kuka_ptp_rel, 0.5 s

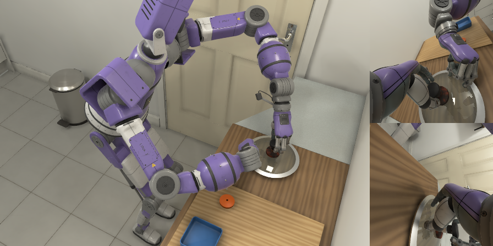R joints 72 24 -58 87 -89 65 71, 481 59 32, 40 46 -80, -75 66 0, 27, tips 12 18 124, 14 76 125, 6 43 73, -10 40 65. L joints 127 44 -123 98 103 -28 -13, 536 116 86, 0 1 -100, -54 84 0, 48, tips 15 -15 124, 23 -78 125, 7 -79 126, -10 -41 66. Torso joints 431. Base. Camera 637 -804 1098, -33 61 -72, 88 47 0

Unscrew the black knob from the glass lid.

R: PTP_REL {A1 0.09, A2 0.03, A3 0.02, A4 0.12, A5 -0.01, A6 0.03, A7 0.12}
R: GRIP(25.5)
L: PTP_REL {A1 -16.88, A2 -8.86, A3 26.14, A4 -26.03, A5 17.30, A6 -40.27, A7 -61.30}
L: GRIP(48.4)
